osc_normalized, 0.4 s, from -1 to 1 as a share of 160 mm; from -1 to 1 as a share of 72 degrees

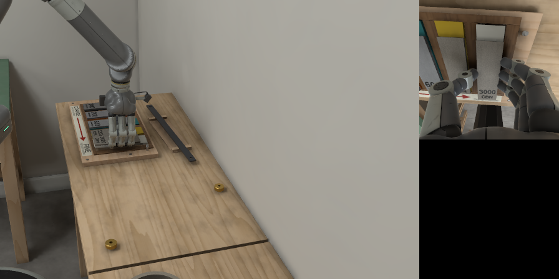R 465 262 50, -7 1 -100, 39 -92 -4, 44, tips 0 -36 175, 30 31 178, 0 31 178, -30 31 178. Base. Camera 871 -1307 911, -6 88 -47, 100 9 4

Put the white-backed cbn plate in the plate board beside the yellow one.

[0.031, 0.000, -0.005, 0.000, 0.000, 0.000, 0.62, 0.000, 0.000, 0.000, 0.000, 0.000, 0.000, 0.000, 0.000, 0.000, 0.000, 0.000, 0.000, 0.000, 0.000, 0.000]
